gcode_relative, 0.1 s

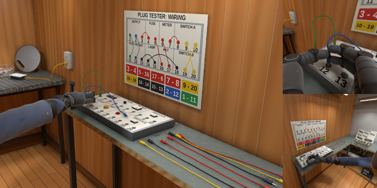R 714 247 85, 70 70 -14, 70 -71 0, 0, tips 0 -14 159, 15 5 160, -15 11 160. Base. Camera 244 -1148 546, 47 83 -30, 87 -49 1

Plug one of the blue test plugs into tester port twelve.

G4 P0
